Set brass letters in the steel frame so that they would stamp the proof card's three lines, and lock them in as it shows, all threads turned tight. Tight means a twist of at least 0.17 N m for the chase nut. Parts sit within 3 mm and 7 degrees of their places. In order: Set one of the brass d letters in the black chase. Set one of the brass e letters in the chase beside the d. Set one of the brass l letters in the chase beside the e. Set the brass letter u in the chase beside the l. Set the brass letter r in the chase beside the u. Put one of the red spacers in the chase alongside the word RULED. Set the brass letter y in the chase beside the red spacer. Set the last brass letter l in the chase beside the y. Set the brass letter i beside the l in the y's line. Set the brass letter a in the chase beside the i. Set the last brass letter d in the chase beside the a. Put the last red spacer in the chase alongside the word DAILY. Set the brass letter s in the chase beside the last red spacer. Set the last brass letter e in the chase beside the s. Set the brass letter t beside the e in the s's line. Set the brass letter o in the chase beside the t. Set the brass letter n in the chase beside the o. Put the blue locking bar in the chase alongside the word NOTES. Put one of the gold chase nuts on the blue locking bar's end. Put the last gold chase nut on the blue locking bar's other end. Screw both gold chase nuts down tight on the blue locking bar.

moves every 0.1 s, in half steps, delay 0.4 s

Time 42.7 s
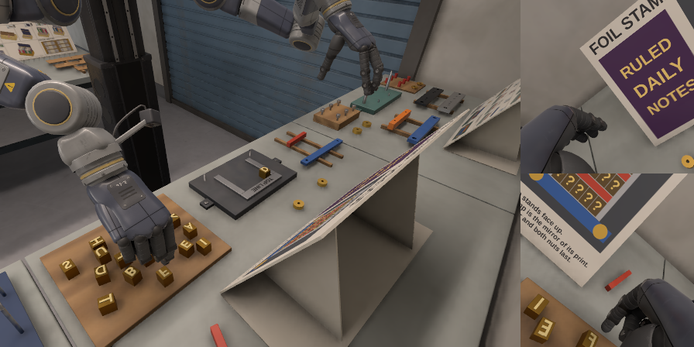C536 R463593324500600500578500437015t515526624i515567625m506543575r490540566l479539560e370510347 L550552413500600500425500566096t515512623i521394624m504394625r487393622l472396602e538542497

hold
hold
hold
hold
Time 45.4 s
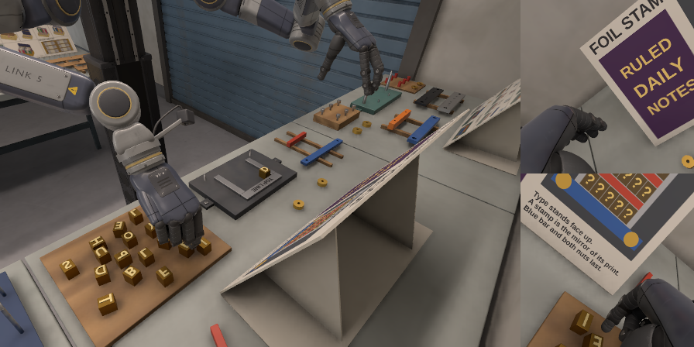C536 R472598339500600500573500431015t515526624i515567625m506543575r490540566l479539560e380519343 L550552413500600500425500566096t515512623i521394624m504394625r487393622l472396602e538542497

hold
hold
R498498501
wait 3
R500512500
R500522500
R501524502e508516498
R500518500e508508498
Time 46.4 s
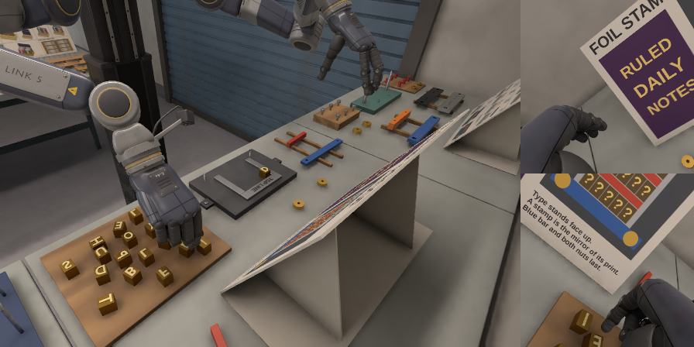C536 R472598339500600500573500431015t515526624i515567625m506543575r490540566l479539560e379519343 L550552413500600500425500566096t515512623i521394624m504394625r487393622l472396602e538542497

R498508501
hold
hold
hold
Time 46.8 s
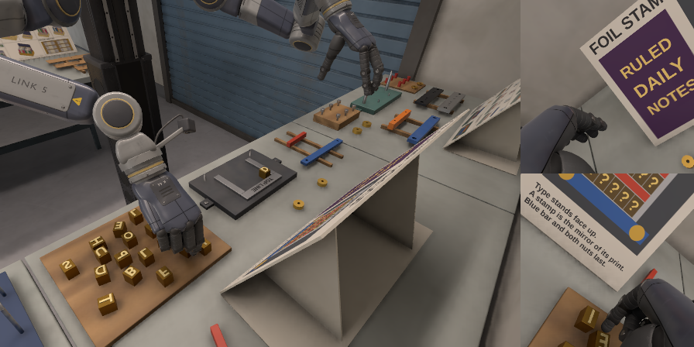C536 R472603339500600500573500431015t515526624i515567625m506543575r490540566l479539560e380522343 L550552413500600500425500566096t515512623i521394624m504394625r487393622l472396602e538543497

Rt501504500i500496500
Ri500495500
Rt500504500
Rt500499500i500498499
Rt500504499i500495498m500500498r500500499l500500499
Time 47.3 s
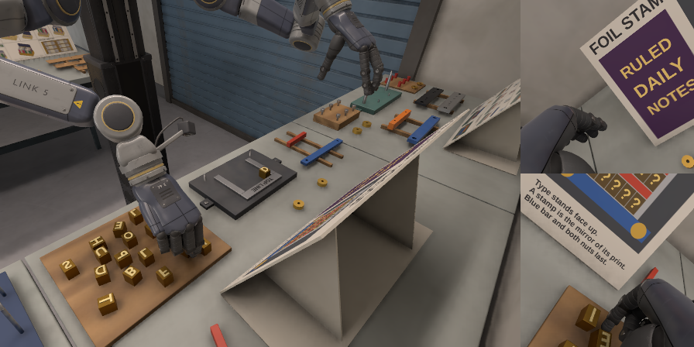C536 R472603339500600500573500431015t515526624i515567625m506543575r490540566l479539560e380522343 L550552413500600500425500566096t515512623i521394624m504394625r487393622l472396602e538542497

Rt501508498i501492497m500500497r500500497l500500497
R499496503i501493498m500500497
R499480503m500500497r500500497l501500497
R501460502m500500497r500500497l501501497
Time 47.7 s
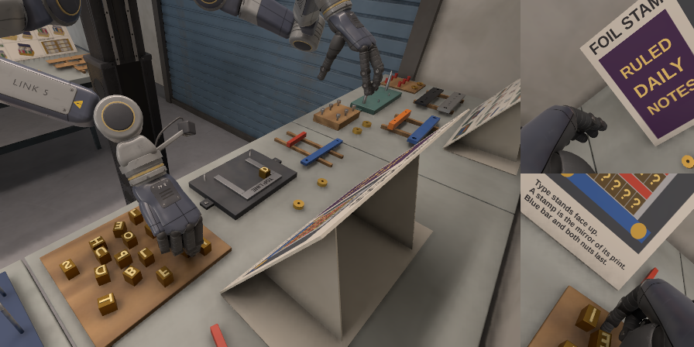C536 R472603339500600500573500431010t515528624i515564626m506543575r490540566l479539560e380522343 L550552413500600500425500566096t515512623i521394624m504394625r487393622l472396602e538542497

R504456509m500500497r500500497
R510462522m500500497r500500497l500500498
R522470538498502501500m500500497r500501497l500500498e532490494
R533478555e550498490
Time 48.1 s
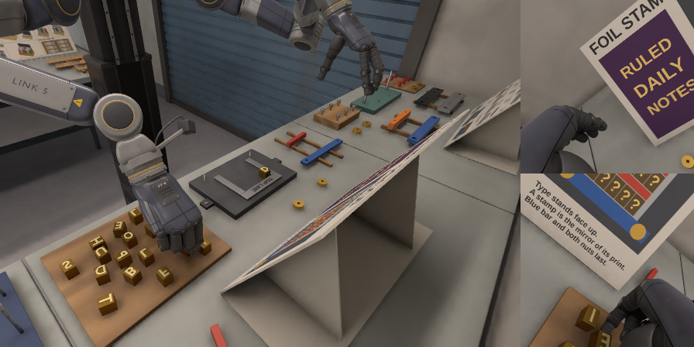C536 R472602339500600500573500431009t515529624i516563625m506544571r490540563l479539557e380521343 L550552413500600500425500566096t515512623i521394624m504394625r487393622l472396602e538542497

R543486573500502500500m500500497r500501498l500501498e568508490
R552492588500504500500e589518492
R558496601500506500500e610528499
R562498608500506500500m500501498r499501499l500501499e624530510
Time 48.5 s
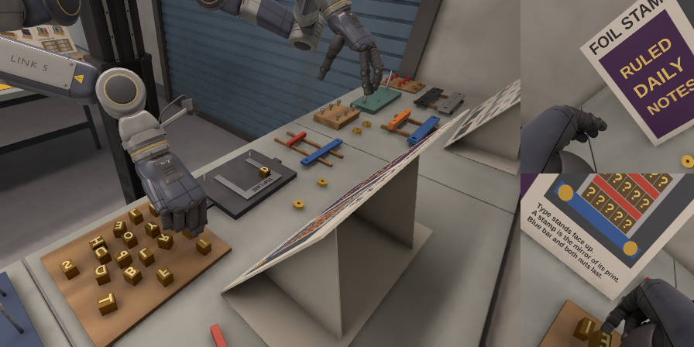C536 R475594343500600500572500431009t515529624i516563625m506544567r490540559l479540554e383517342 L550552413500600500425500566096t515512623i521394624m504394625r487393622l472396602e538543497

R564500609e630526523
R562500608500504500500e630524536
R557500599500504500500r500502499e615522543
R549504585500504500500e596518545
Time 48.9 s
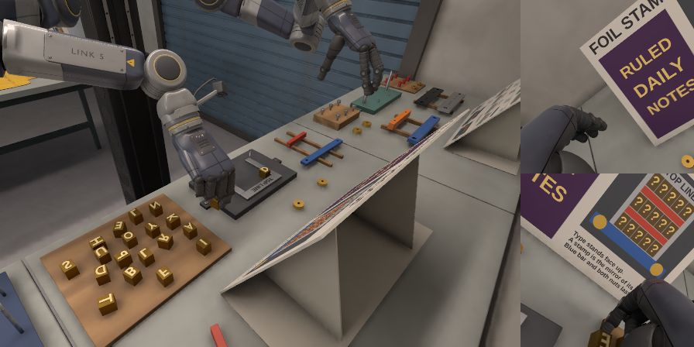C536 R486592361500600500570500429009t515529624i516563625m506544565r491541557l479541552e401521341 L550552413500600500425500566096t515512623i521394624m504394625r487393622l472396602e538543497

R533512562
R520514539
R508510516
R500502504
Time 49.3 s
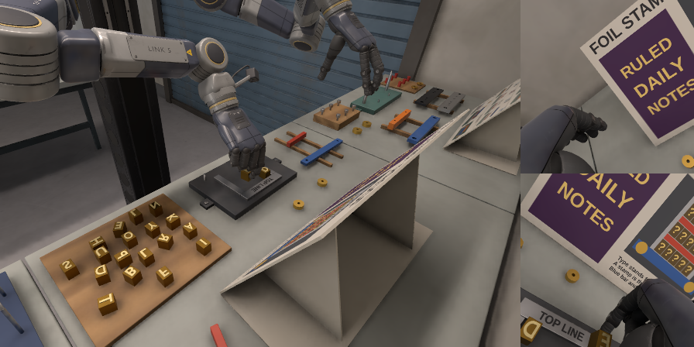C536 R500592384500600500568500426009t515529624i516563625m506545563r490542556l478542551e428526348 L551552413500600500425500566096t515512623i521394624m504394625r487393622l472396602e538542497

hold
hold
R496510497499508498500
R497522495499514498500
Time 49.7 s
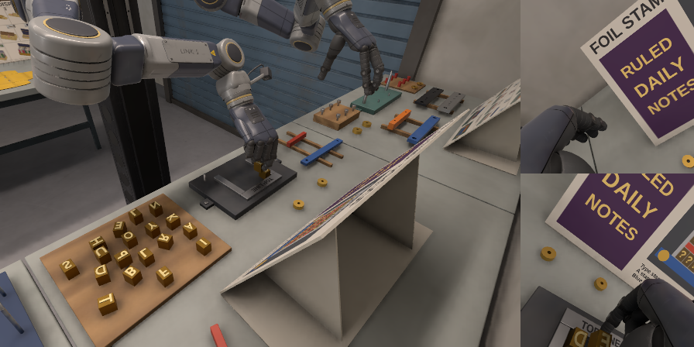C536 R506595394499600500567500426009t515529624i516563625m506545563r490543556l478542551e438529354 L551552413500600500425500566096t515512623i521394624m504394625r487393622l472396602e538542497

R498526496
R497524499
R498518501e504502503
R499512503e503500501
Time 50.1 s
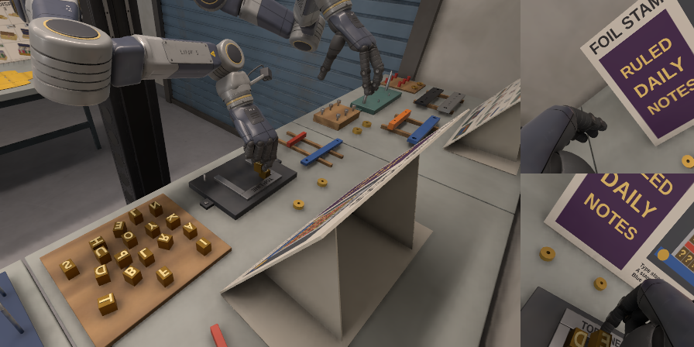C536 R506596393500600500565500424009t515529624i516563625m506545563r490543556l478542551e439530354 L550552413500600500425500566096t515512623i521394624m504394625r487393622l472396602e538542497

R504504503
R504500505
R504500505
hold
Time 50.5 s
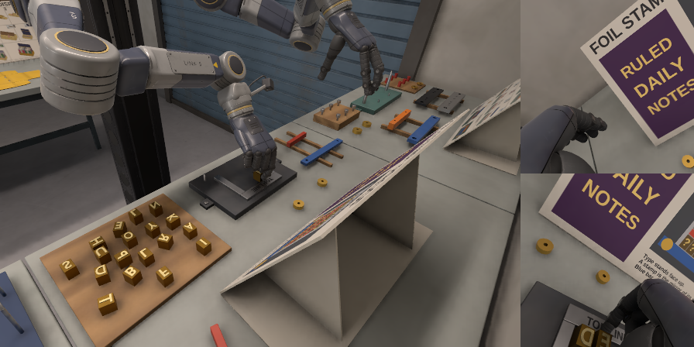C536 R506601393500600499562500422009t515529624i516563625m506545563r490543556l478542551e439533355 L551552413500600500425500566096t515512623i521394624m504394625r487393622l472396602e538543497

hold
hold
Rt500504499i500497499
Rt500501500i500501500
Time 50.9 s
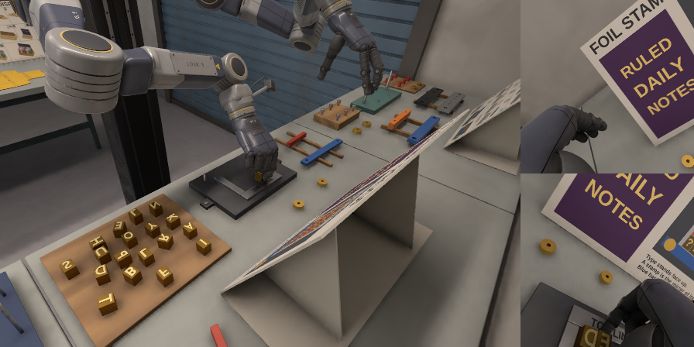C536 R507602394500600499562499422009t515529624i516562625m506545563r490543556l478542551e440533356 L550552413500600500425500566096t515512623i521394624m504394625r487393622l472396602e538543497

Rt500499500i500502500
Rt500498500i500502500
hold
hold
R497488499
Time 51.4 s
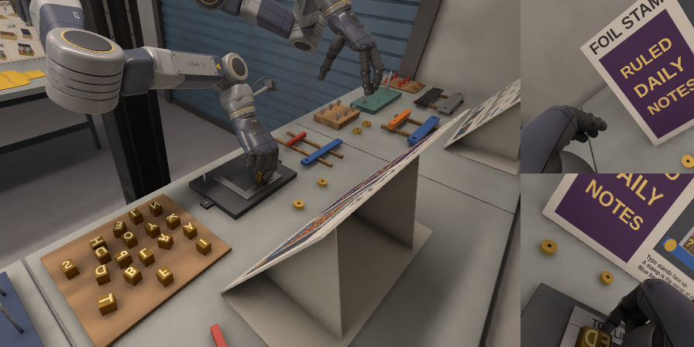C536 R507602394500600499562499422011t515528624i515563625m506545563r490543556l478542551e441533356 L550552413500600500425500566096t515512623i521394624m504394625r487393622l472396602e538543497

R497470499i500502501
R493458494m500500502r500499502l500499501
R484462485m500499504r500498504l500500502
R469472466502498499500i500501500m500498504r500499503l500499503e460476470
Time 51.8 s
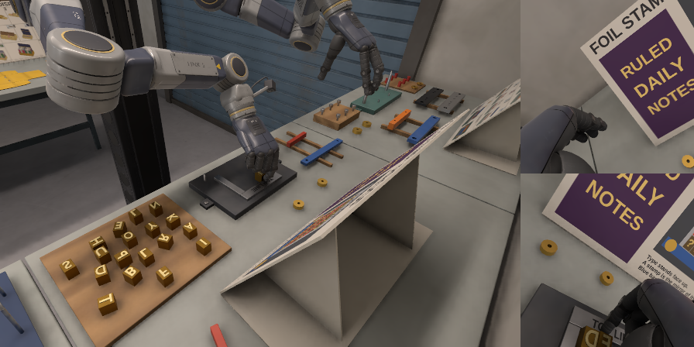C536 R507601394500600499562499422013t515527624i515564624m506545563r490543556l478542551e441533356 L551552413500600500425500566096t515512623i521394624m504394625r487393622l472396602e538543497

R450482444500496500500t500499500m500498505r500498506l501497504e431476457
R431488424500494500500i499501500m500498504r500499505l501498505e402478451
R421494411500494500500m500501506r500499505e378478451
R416498405500492500500i500501500r500500502l500501503e363478462
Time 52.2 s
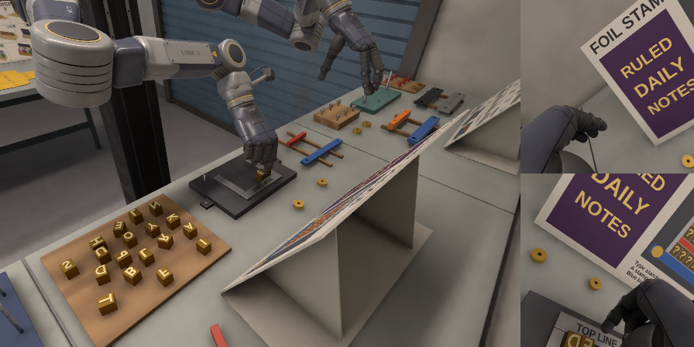C536 R505594391500600500562499422013t515527624i515566625m506544566r490542558l478541552e439530354 L551552413500600500425500566096t515512623i521394624m504394625r487393622l472396602e538543497

R416500405500492500500r500500502l500500502e358470476
R417500407500492500500m500501502e359466491
R417498407500492500500m500500501e359466504
R418500406500492500500e370462519
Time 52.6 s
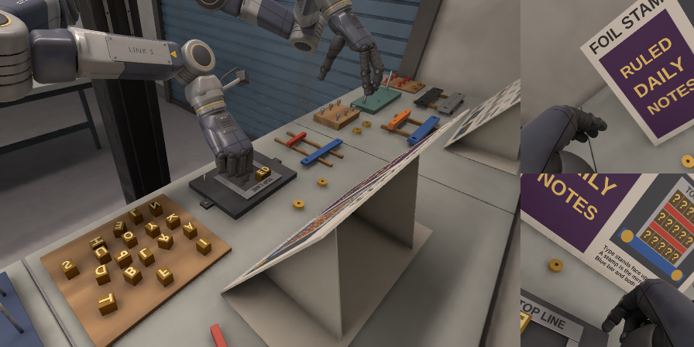C536 R490592374500600500566499425014t515526624i515568625m506542572r490540564l479539558e418525344 L550552413500600500425500566096t515512623i521394624m504394625r487393622l472396602e538543497

R420502409500492500500e387460528
R429508418500494500500e412470530
R443514434500496500500e443480524
R461520454
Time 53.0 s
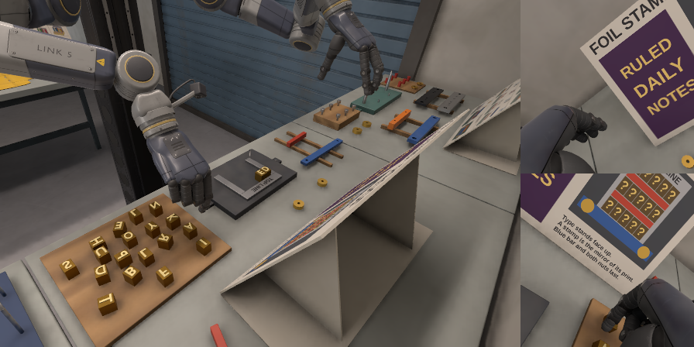C536 R472592353500600500570499429015t515526624i515568625m506543574r490540566l479539559e387518342 L550552413500600500425500566096t515512623i521394624m504394625r487393622l472396602e538543497

R476524472500498500500
R488520488
R495508498
R498500501
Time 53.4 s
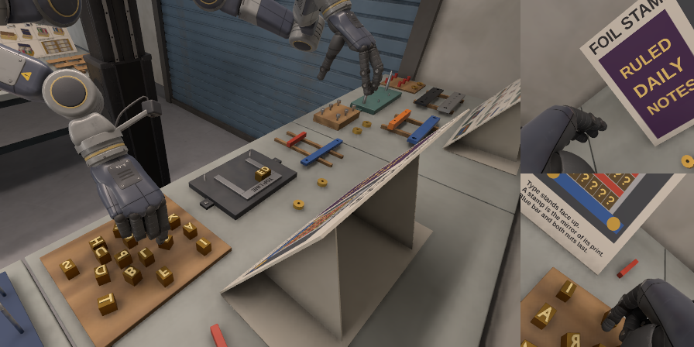C536 R458594336500600500574500432015t515526624i515568625m506543574r490540566l479539559e367511348 L550552413500600500425500566096t515512623i521394624m504394625r487393622l472396602e538543497

hold
hold
R501512502
R502522499
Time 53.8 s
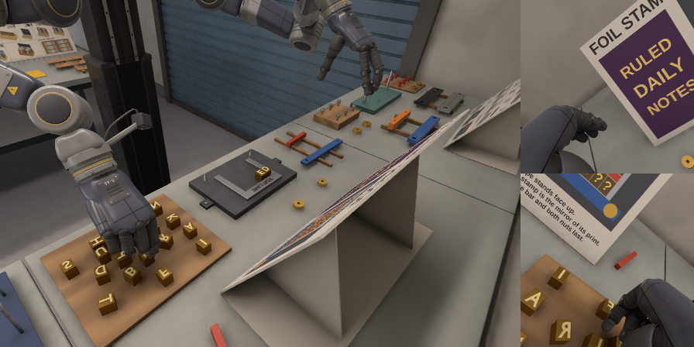C536 R456598333500600500574500433015t515526624i515568625m506543574r490540566l479539559e364512349 L550552413500600500425500566096t515512623i521394624m504394625r487393622l472396602e538543497

R500524500
R499518503
R499510503
hold
hold
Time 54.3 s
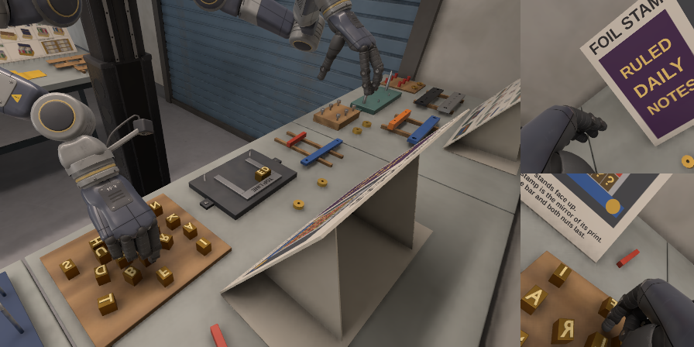C536 R456601333500600500574500433015t515526624i515568625m506543574r490540566l479539559e365515349 L550552413500600500425500566096t515512623i521394624m504394625r487393622l472396602e538543497

hold
Rt501504500i500495500
hold
Ri500495500
Rt500501500i500499500
Rt500503500i500496499
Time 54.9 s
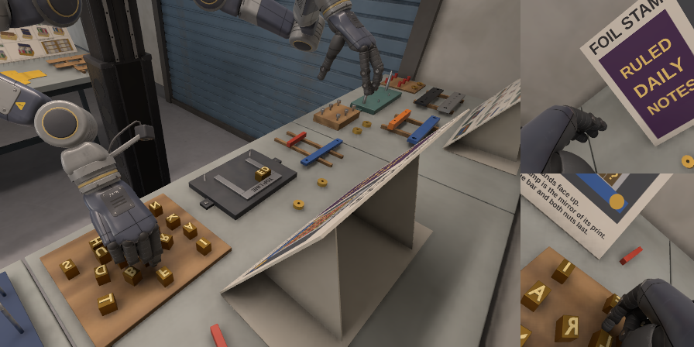C536 R456603333500600500574500433015t515526624i515568625m506543574r490540566l479539559e365518348 L550552413500600500425500566096t515512623i521394624m504394625r487393622l472396602e538543497

Rt501507498i501492497m500500497r500500497l501500498
R499488503
R499470503t500508498i501492498m500500497r500500497l501501497e502470499
R502460504m500500497r500500497l501500497e508460498
R508460512m500500497r500500497
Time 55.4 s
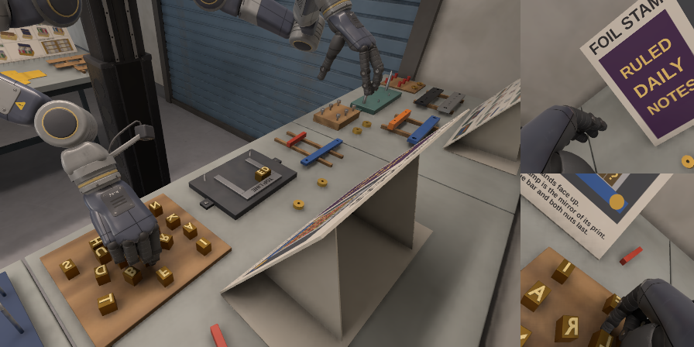C536 R456603333500600500574500433010t515529624i515564626m506543574r490540566l479539559e365518348 L550552413500600500425500566096t515512623i521394624m504394625r487393622l472396602e538543497

R518466525t501508498m500500497r500500497l500500498
R529472539
R544480557m500500497r500501497l500500498e546512481
R556488573e570520474
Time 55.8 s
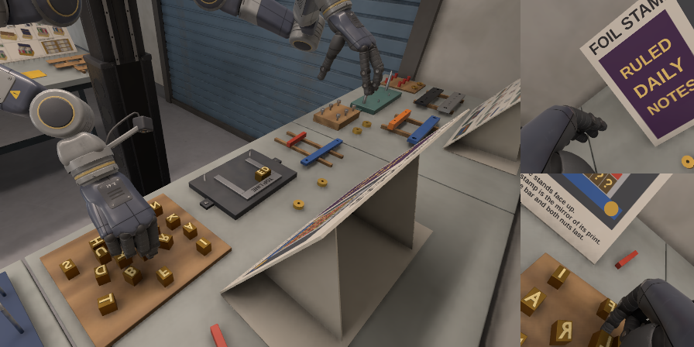C536 R456598333500600500574500433008t515530624i515562625m507544570r490540562l479539556e365513348 L550552413500600500425500566096t515512623i521394624m504394625r487393622l472396602e538542497

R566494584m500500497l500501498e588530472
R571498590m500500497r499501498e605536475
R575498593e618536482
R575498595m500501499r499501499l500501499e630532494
